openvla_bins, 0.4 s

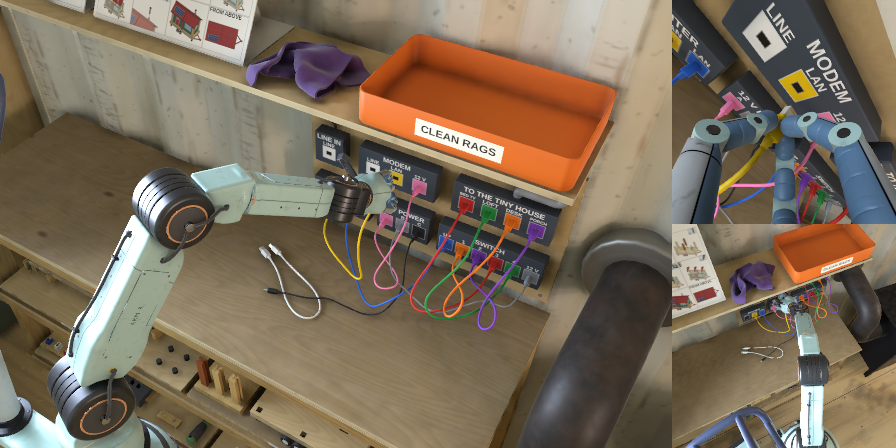R 113 -75 1519, 42 -11 90, 90 -5 -43, 7, tips 0 -15 146, 5 3 143, -12 8 147. Base. Camera 1298, 0 -72 -70

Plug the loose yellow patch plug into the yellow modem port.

121 132 120 137 146 123 0 128 128 128 128 128 128 128 128 128 128 128 128
